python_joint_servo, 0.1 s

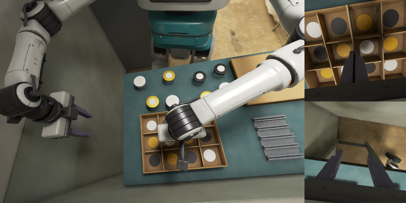R joints 91 37 -84 67 -92 96 -78, 578 -281 938, 0 0 -100, -95 -30 0, 63. L joints 95 13 -105 68 -80 79 -109, 547 67 869, 0 0 -100, 30 -95 0, 2. Torso joints 332. Base. Camera 619 59 1425, -33 -21 -92, -21 97 -14
right.servo_j([1.588, 0.646, -1.463, 1.170, -1.606, 1.684, -1.356])
right.gripper.move(0.063)
left.servo_j([1.666, 0.227, -1.833, 1.190, -1.394, 1.385, -1.898])
left.gripper.move(0.002)
torso.move(0.332)
base.move(0.000, 0.000, 0.000)

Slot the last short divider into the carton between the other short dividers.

right.servo_j([1.588, 0.645, -1.463, 1.168, -1.606, 1.684, -1.357])
left.servo_j([1.640, 0.222, -1.842, 1.179, -1.407, 1.364, -1.900])
left.gripper.move(0.000)
